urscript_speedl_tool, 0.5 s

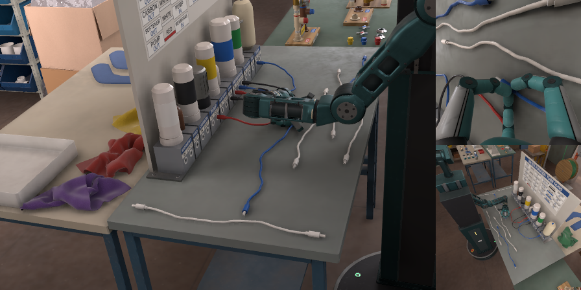R 150 843 1538, 38 82 42, -56 57 -61, 5, tips 0 -4 127, 12 7 136, -13 8 136. Base. Camera 850, -6 50 86, 99 12 0

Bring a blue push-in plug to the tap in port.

speedl(in_tool([0.000, -0.052, -0.076, 0.00, 0.00, 0.00]), a=5)
rq_move(255)
set_thumb([0.000, -0.012, 0.010])
set_index([0.013, 0.008, 0.015])
set_middle([-0.013, 0.007, 0.015])
set_base([0.000, 0.000, 0.000])
